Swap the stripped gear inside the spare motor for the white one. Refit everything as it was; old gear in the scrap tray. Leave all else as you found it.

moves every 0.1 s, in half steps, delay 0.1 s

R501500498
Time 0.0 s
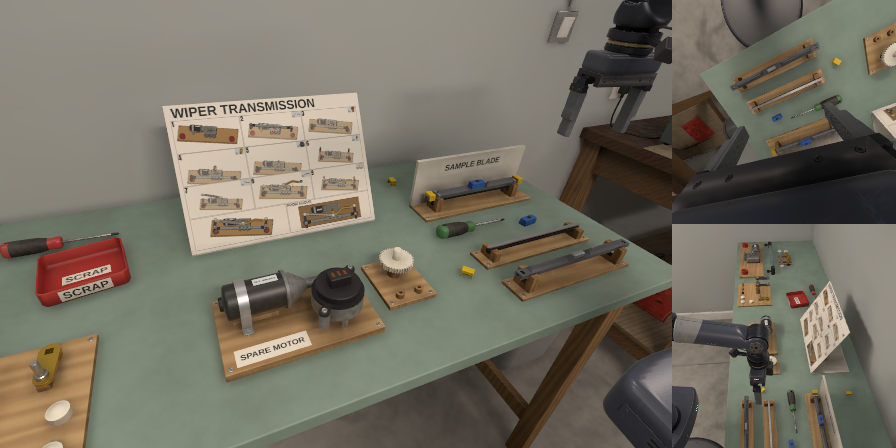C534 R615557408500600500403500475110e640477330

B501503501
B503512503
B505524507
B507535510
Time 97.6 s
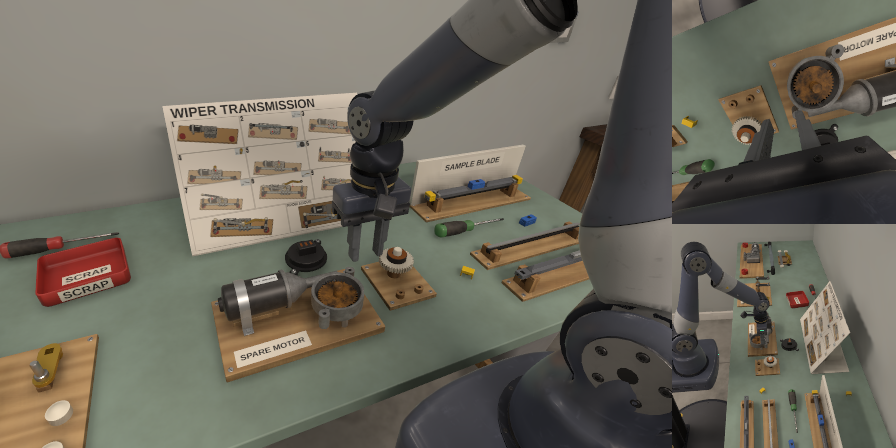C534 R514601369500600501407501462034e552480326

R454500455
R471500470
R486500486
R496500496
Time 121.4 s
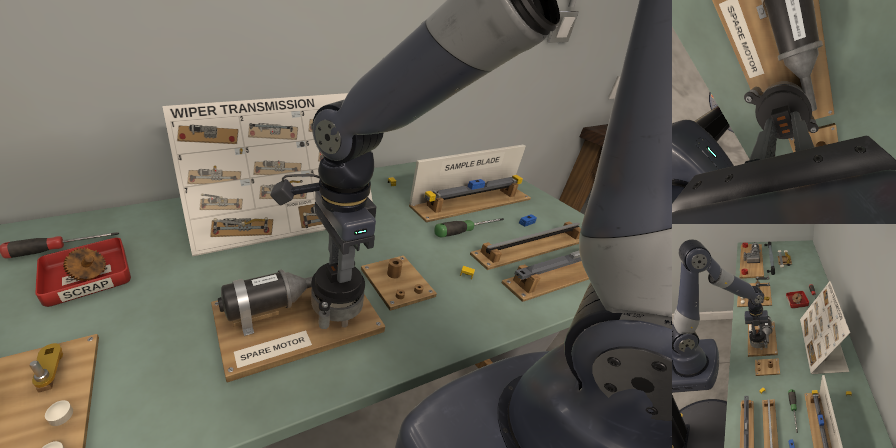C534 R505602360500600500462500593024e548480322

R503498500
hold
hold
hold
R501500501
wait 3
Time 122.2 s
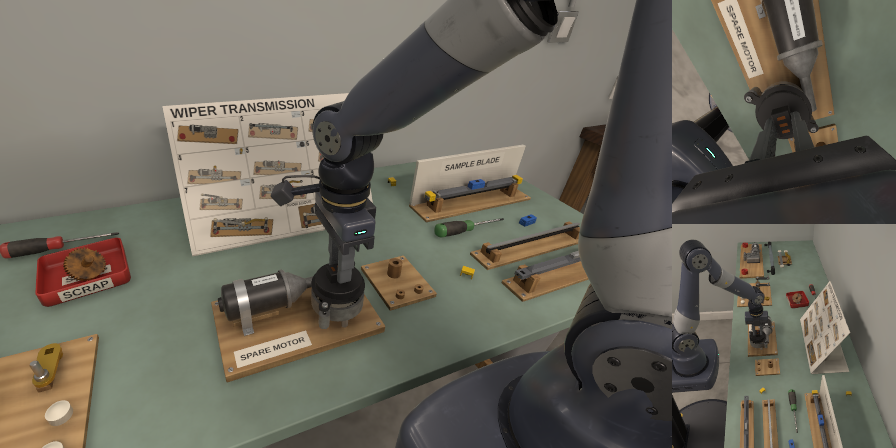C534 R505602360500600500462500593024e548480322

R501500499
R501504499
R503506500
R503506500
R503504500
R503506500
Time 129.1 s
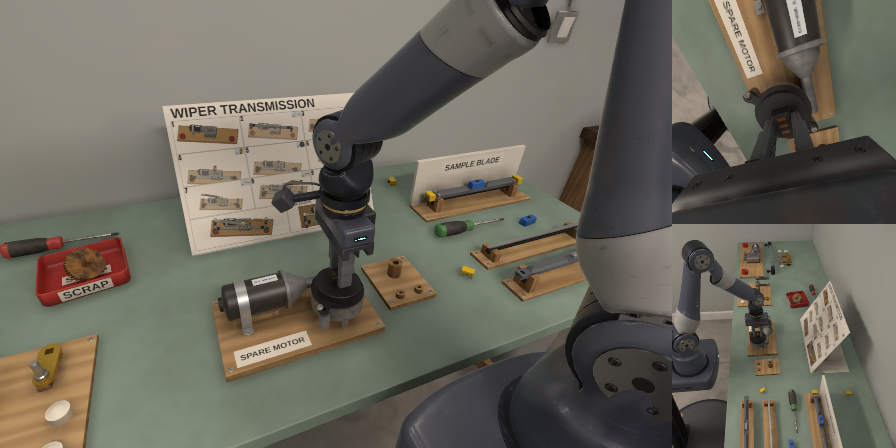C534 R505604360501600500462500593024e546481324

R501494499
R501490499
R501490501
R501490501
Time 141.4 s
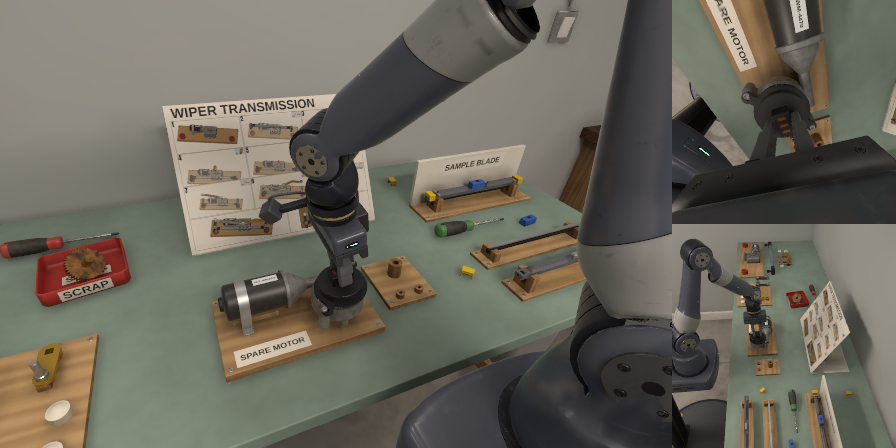C534 R505603360513598512461494592023e544481321

hold
R493498496
hold
hold
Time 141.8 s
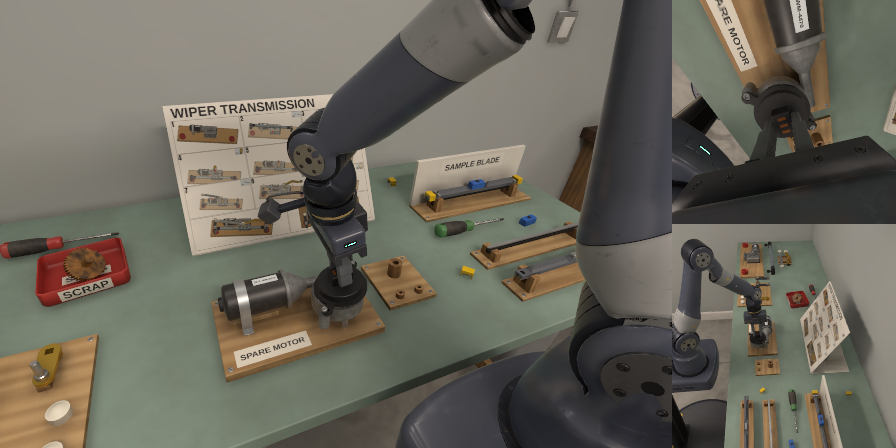C534 R505603360514598511461495592023e543481321

hold
hold
hold
R493500496
R492500494
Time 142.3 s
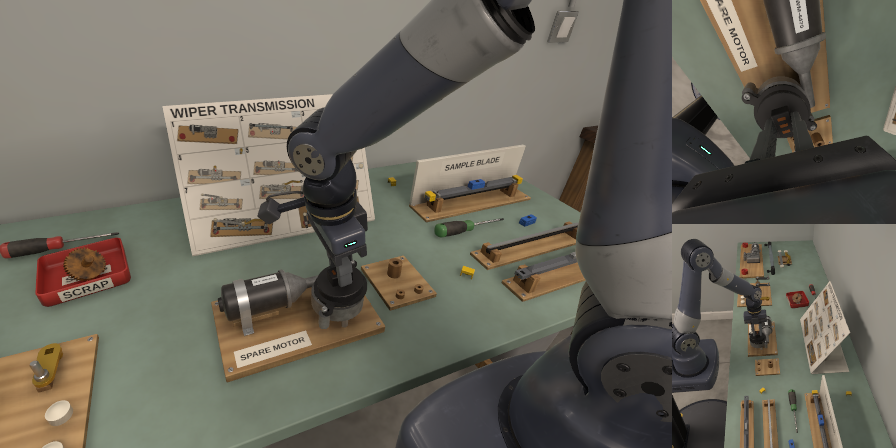C534 R505603360514598511461495592023e543481321

hold
R492500494
hold
R492500494
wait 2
R490498493507502504500
R490496493511502503500
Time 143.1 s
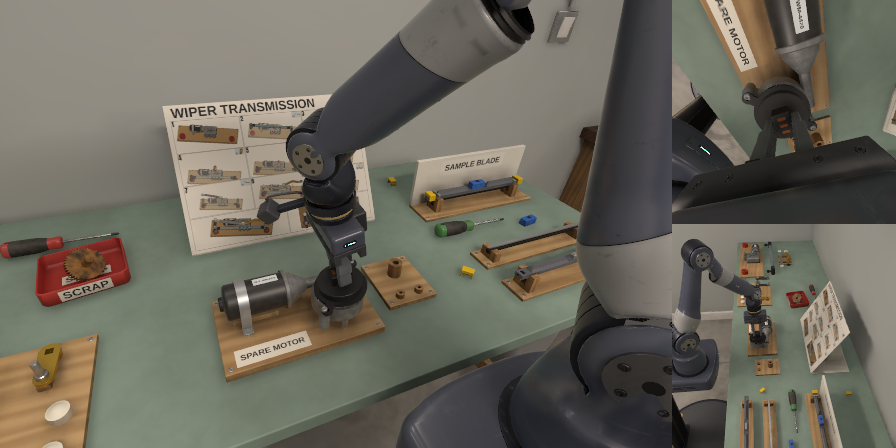C534 R505603360514598511461495592023e543481321

R489494491510502499500
R489494491507502496500
R489496491503502494500
R489498494497502494500
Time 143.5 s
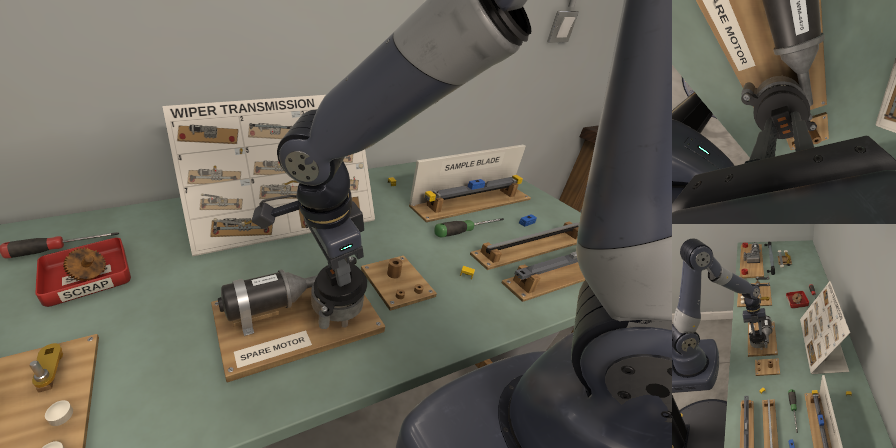C534 R505602360518597517460491591024e542482320

R490502496494502500500
R493502496493504507500
R496502498495504513500
R497502500501502516500
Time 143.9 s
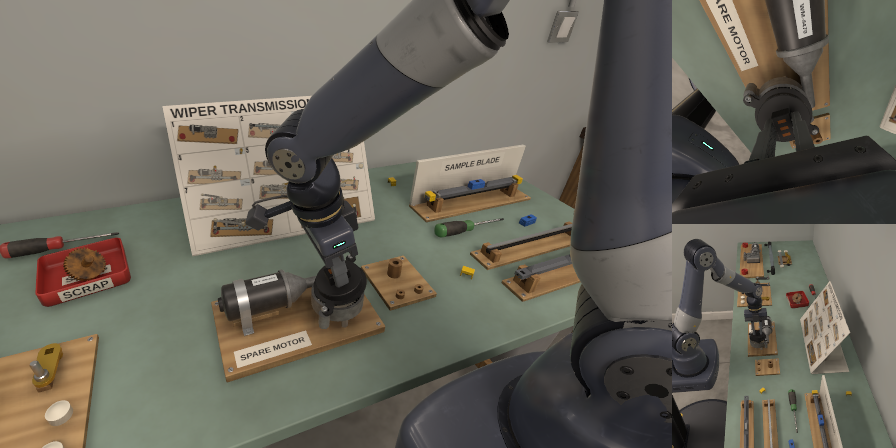C534 R504603359522597511461498592024e540483322

R500498500505500514500
R500498497505502514500
R500496497507500510500
hold
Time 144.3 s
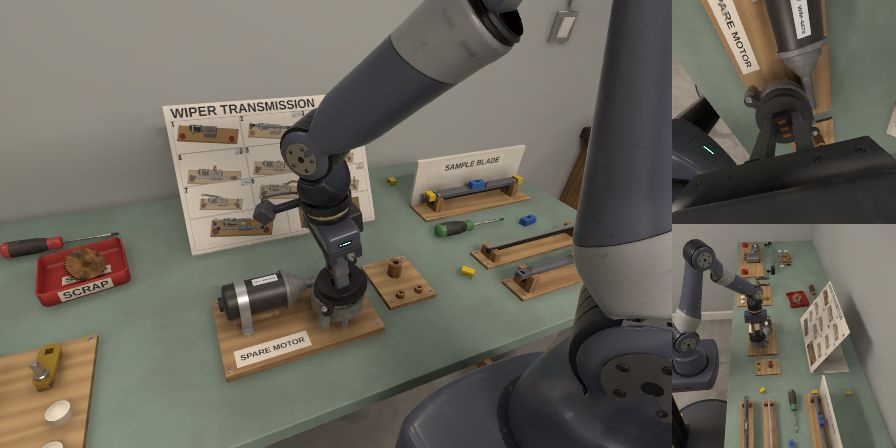C534 R504604359514599509462497592025e542482322

R499494499
hold
hold
R500498497503500506500
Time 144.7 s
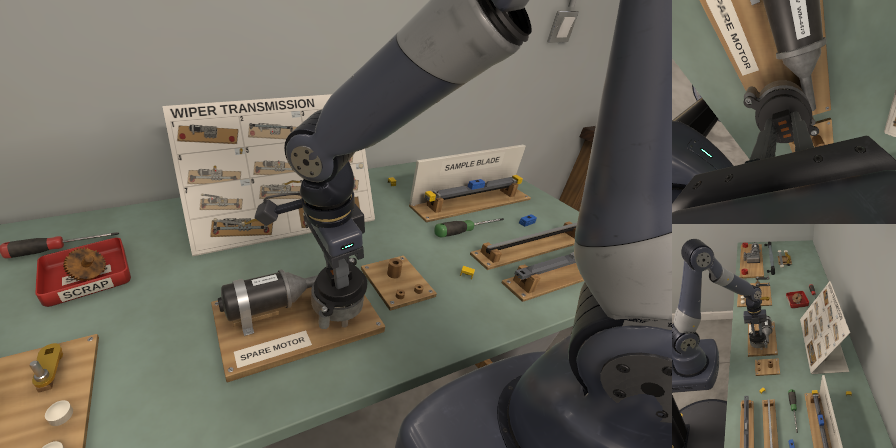C534 R504604359512599511461494592023e543481321

R501502499501502507500
R501506499501502507500
R500506500501500507500
R497508497
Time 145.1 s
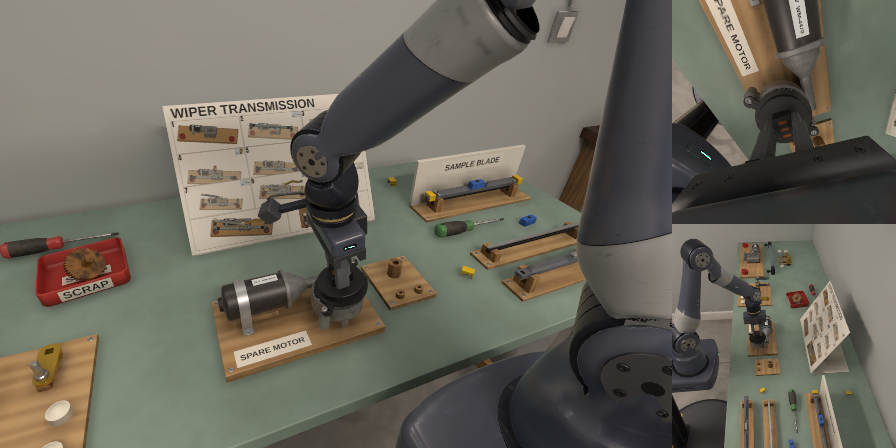C534 R504604359510599511462494592023e544481321

R494508497
R492506494
R490506493
R487508493
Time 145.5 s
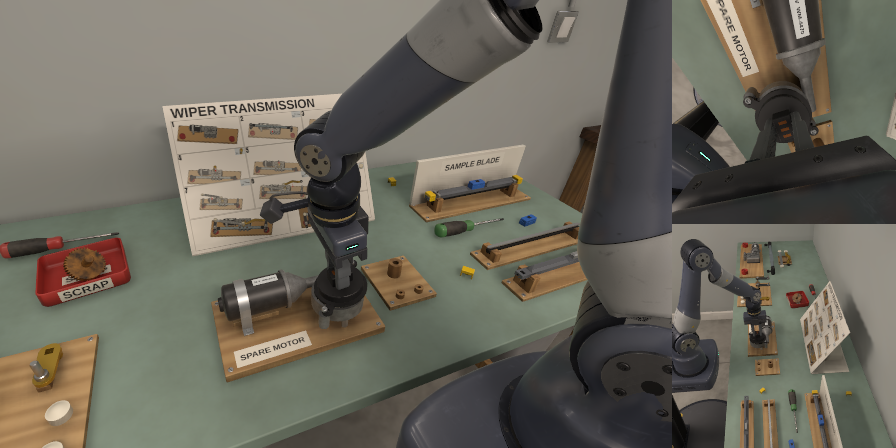C534 R504604360508599510461494592024e544481322

hold
R489506491
R489506491
hold
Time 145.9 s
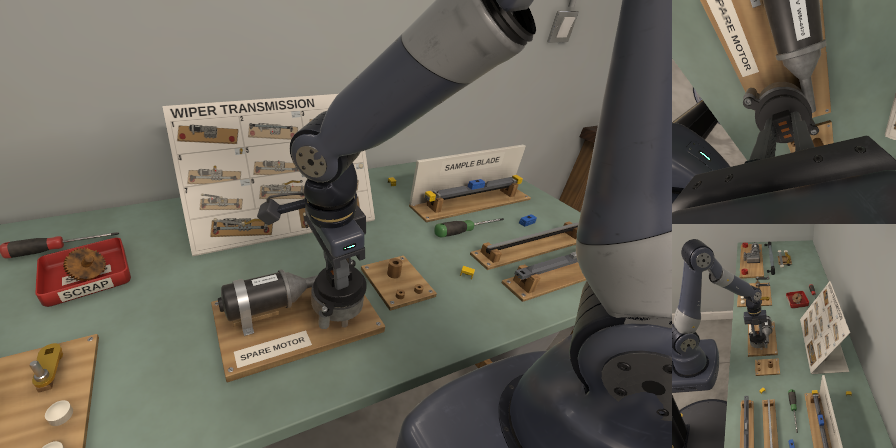C534 R504604360510599510461494592024e543482322

hold
R494504494
R499500496503502503500
R501498499503502500500
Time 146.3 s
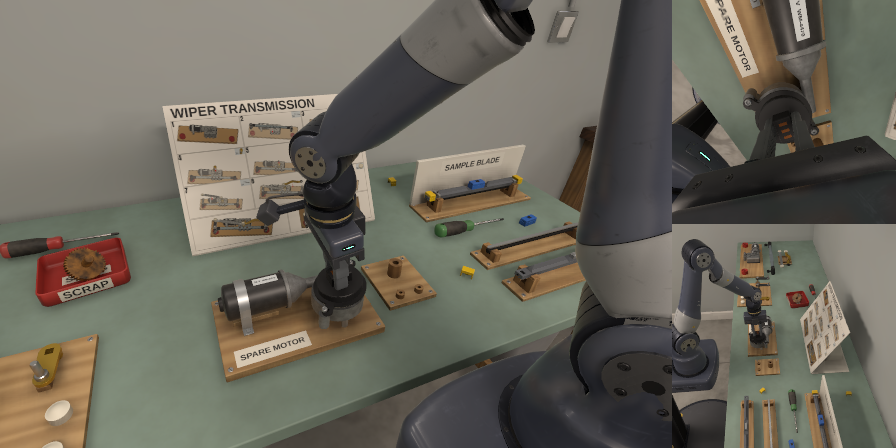C534 R504604360510599511461494592024e543482322

R504498502501502499500
R506498500503506500500
R507498499504510502500
R507498499504512502500
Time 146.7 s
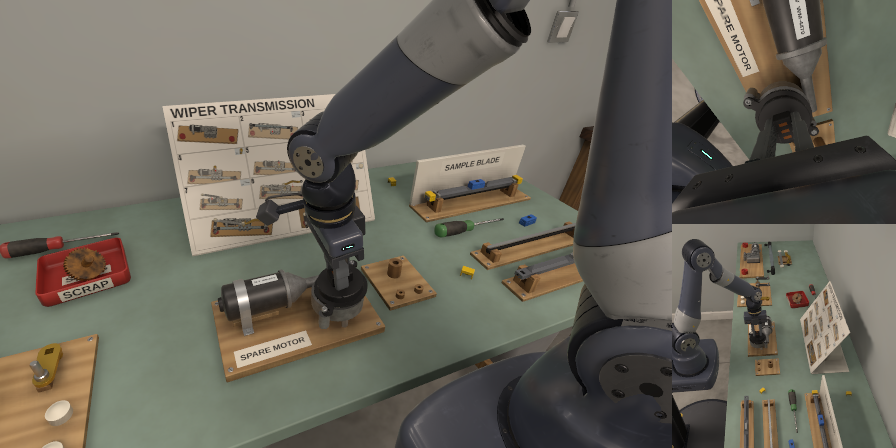C534 R504604359511599510463495593024e543482322

R507498499504512502500
hold
R506498500503508503500
hold
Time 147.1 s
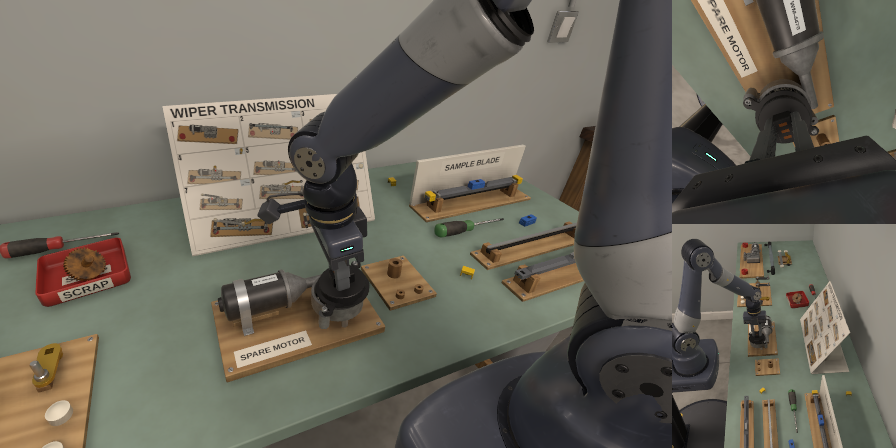C534 R505604359512599510468494595024e543481322

hold
hold
hold
hold
hold
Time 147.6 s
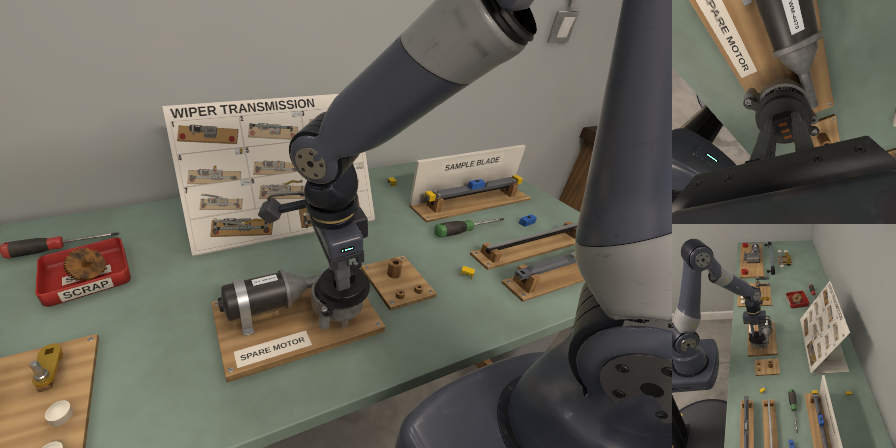C534 R505604359512599511469493595024e543481321

R504500502500502500515
R504498502500500500500
R501490501
R499480499
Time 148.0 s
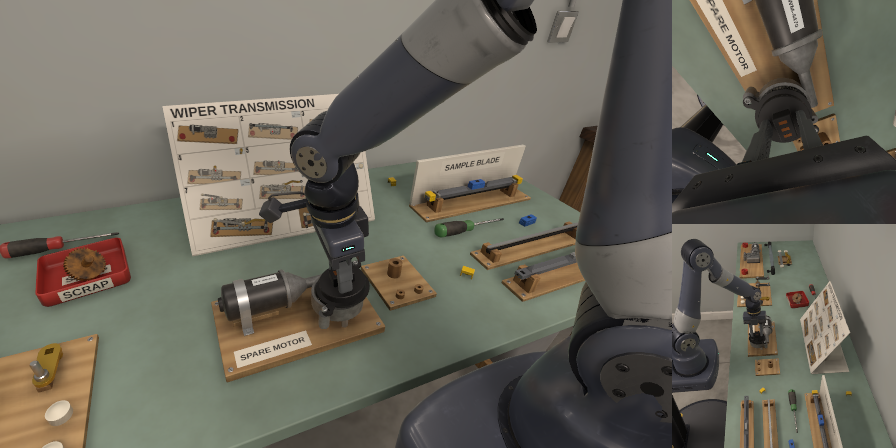C534 R505604359512599510469494595039e543481322

R497470497
R497466494499494501500
R497474491490462504500
R495488489483426505479
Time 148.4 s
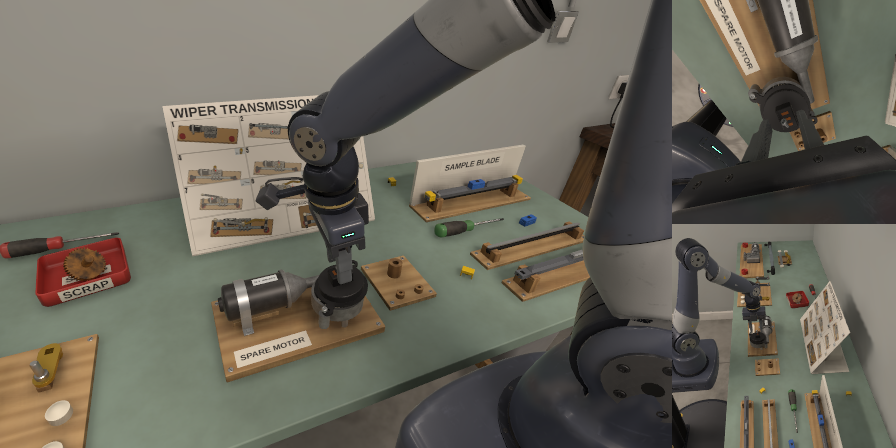C534 R504598358510599510464495593039e547480319

R495496486486406505500
R495500480493398504500
R493500476494394503500
R493500476496394501500
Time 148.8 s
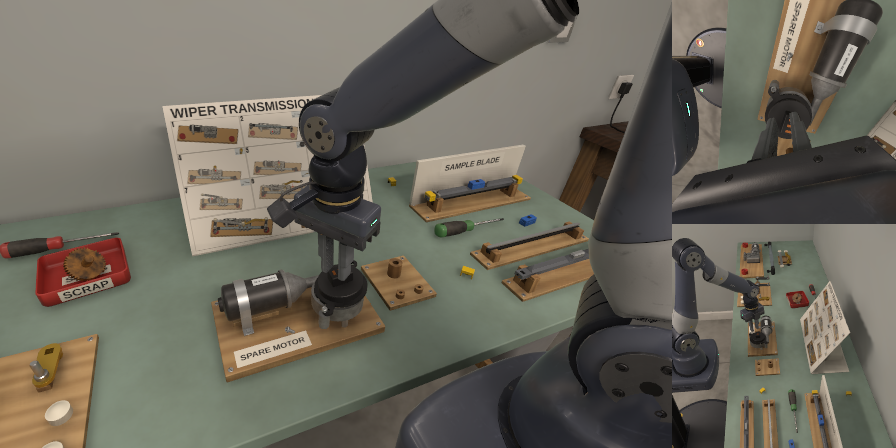C534 R503597354503600505411500546018e550478317

R495502477496396501500
R495502477494394500500
R495504477493396498500
R498508480496396498500
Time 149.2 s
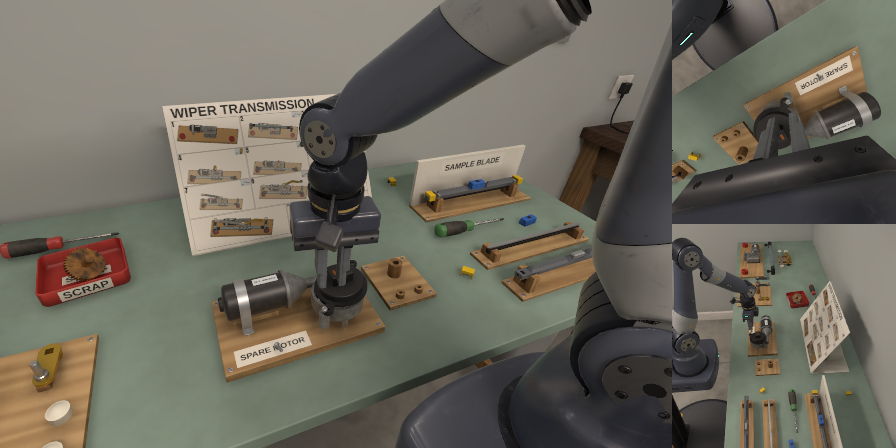C534 R501597349499600502405500470018e551478315

R499522487499396499500
R500534494499400499500
R500532500500420500500
R503524500500444500500
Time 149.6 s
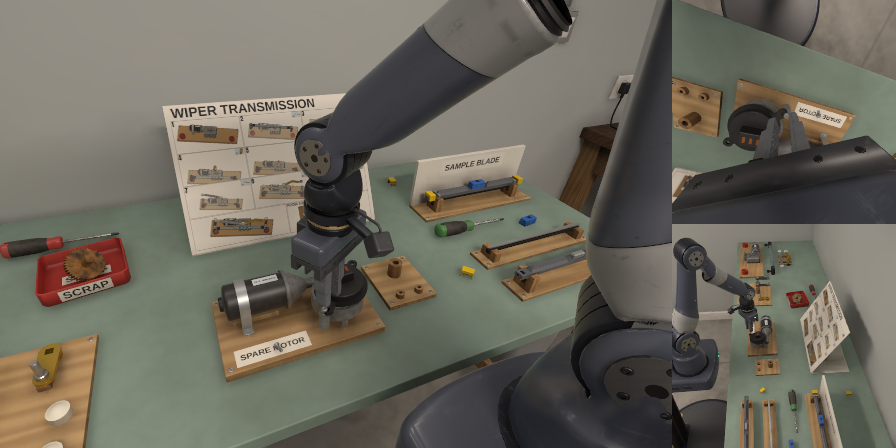C534 R500603347500600500452500412018e547479317

R503512500500470500500
R501504501500490500500
hold
hold
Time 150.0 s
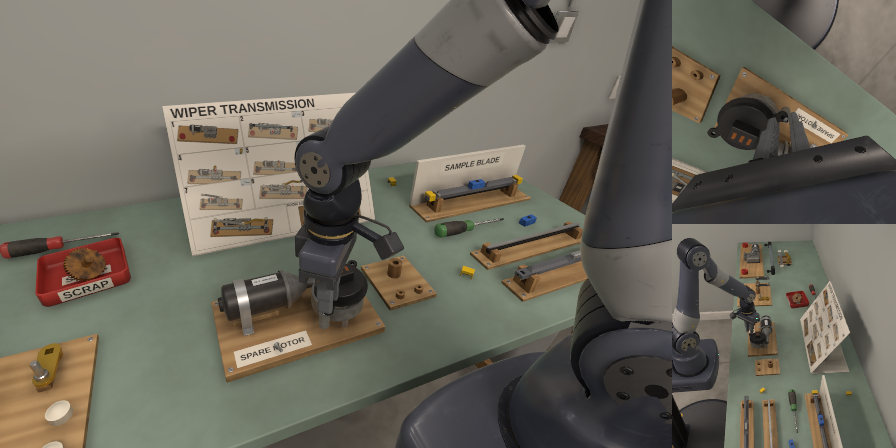C534 R500606347500600500470500405018e545480319

hold
hold
hold
hold
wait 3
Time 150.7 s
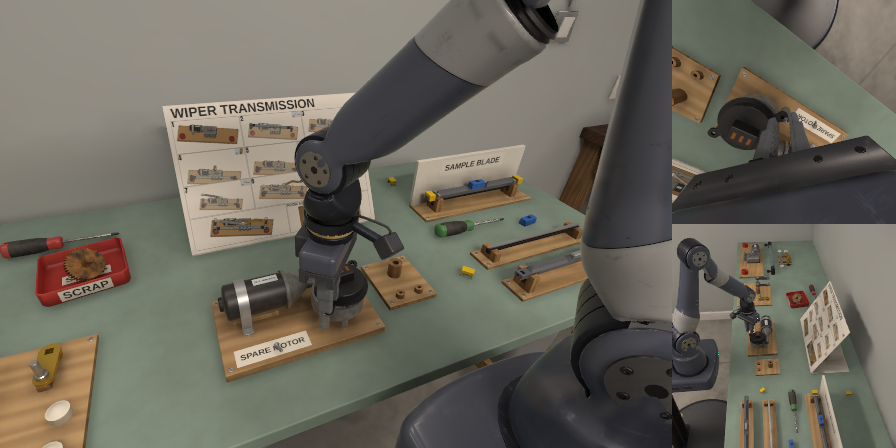C534 R500605347500600500470500405018e545480319

hold
hold
hold
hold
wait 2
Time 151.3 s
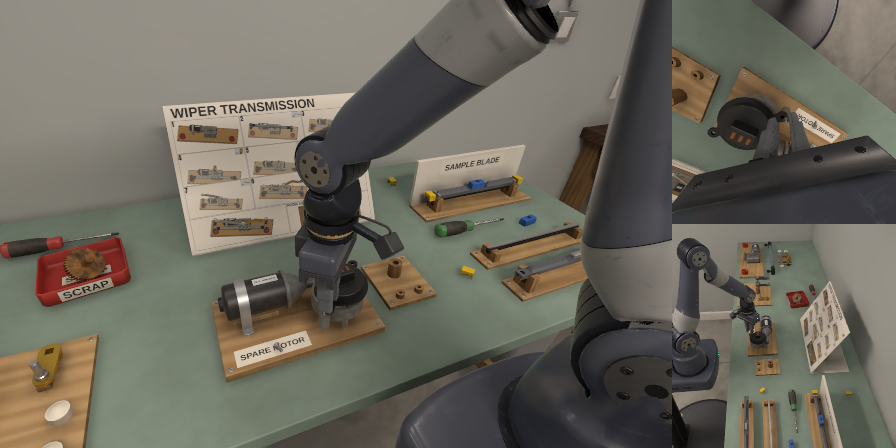C534 R500605347500600500470500405018e545480319

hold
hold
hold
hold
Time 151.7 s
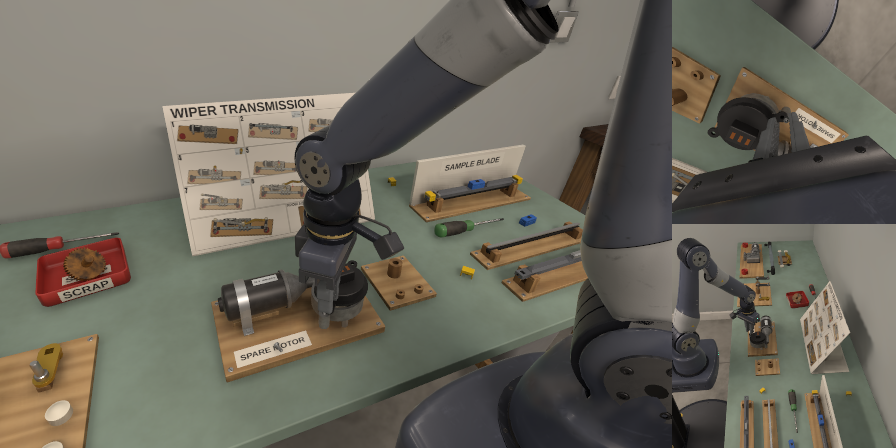C534 R500605347500600500470500405018e545480319

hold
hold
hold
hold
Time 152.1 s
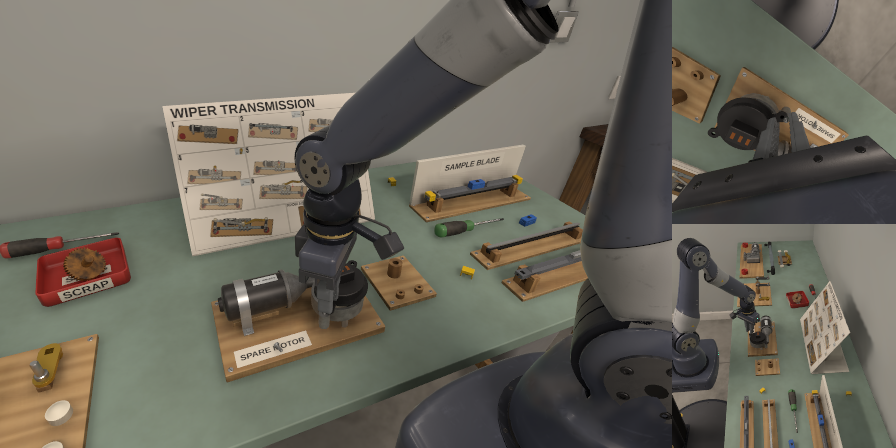C534 R500605347500600500470500405018e545480319

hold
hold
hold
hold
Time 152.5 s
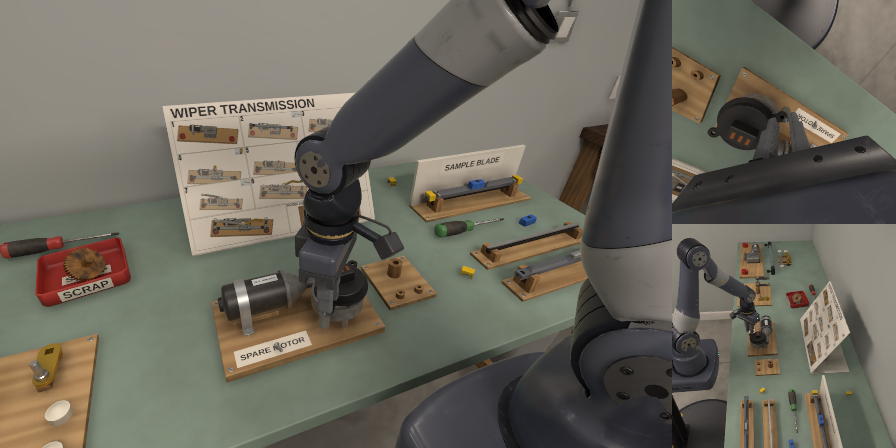C534 R500605347500600500470500405018e545480319

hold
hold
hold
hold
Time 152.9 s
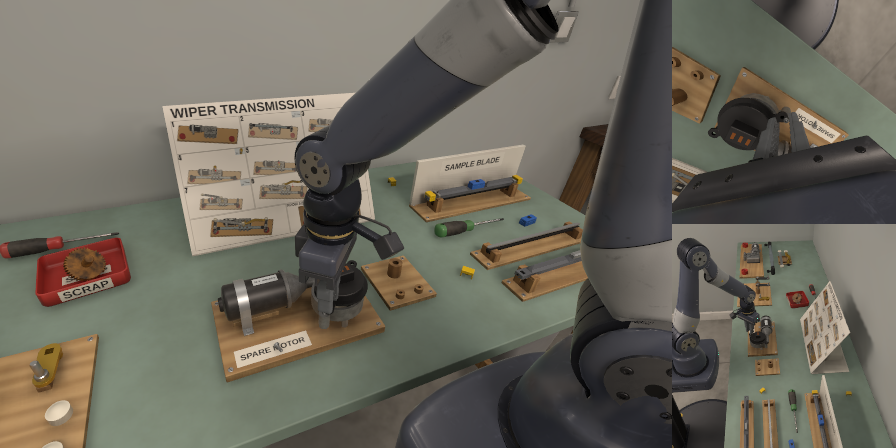C534 R500605347500600500470500405018e545480319

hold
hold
R501500499
R500504497
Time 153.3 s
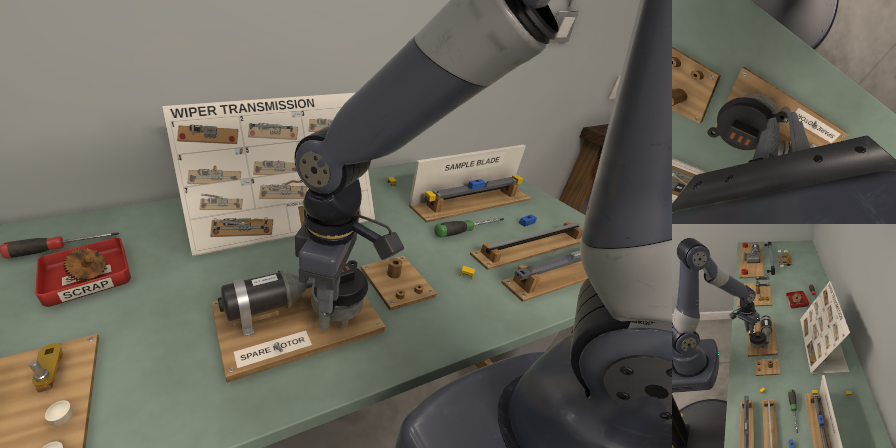C534 R500605347500600500470500405018e545480319

R502508496
R503510497
R501512499
R500510500
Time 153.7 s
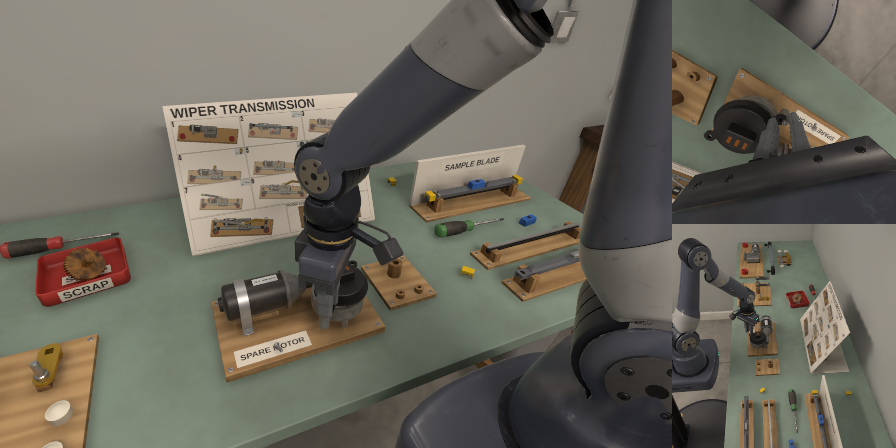C534 R500607347500600500470500405018e544481319

R501506501
hold
R503500500499500501483
hold
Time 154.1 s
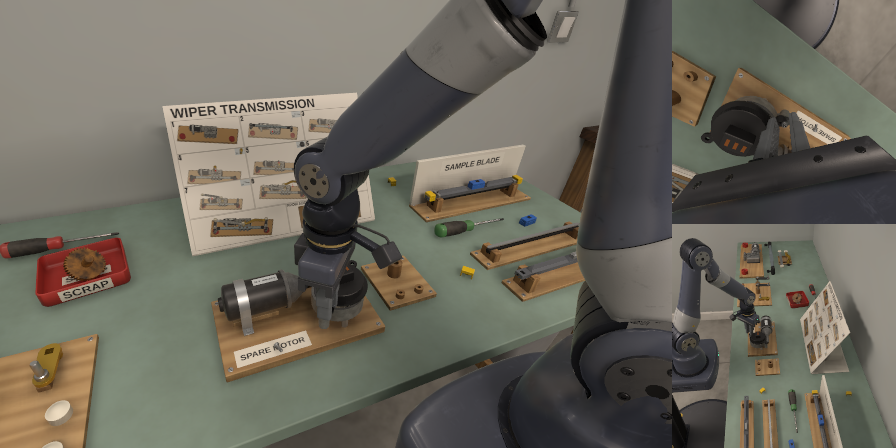C534 R500609347500600500470500405017e543481320

R501500499500500500500
R501500499
hold
hold
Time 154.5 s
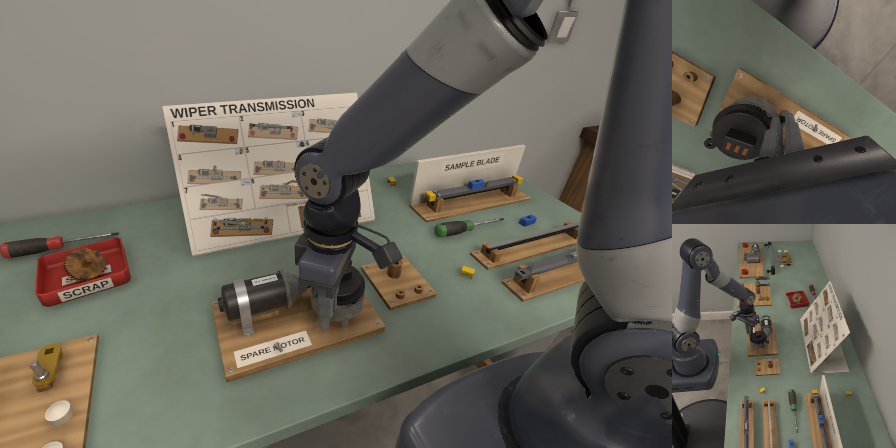C534 R500609347500600500469500405009e543481320

hold
hold
hold
hold
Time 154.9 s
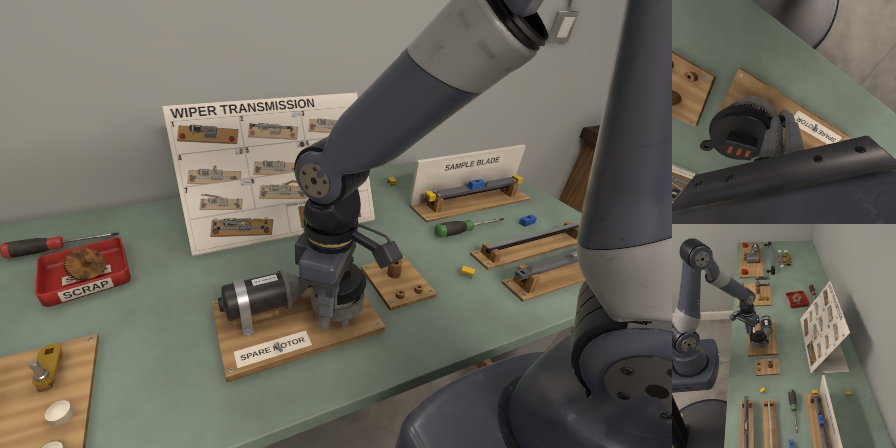C534 R500608347500600500469500405008e543481320

hold
hold
hold
hold
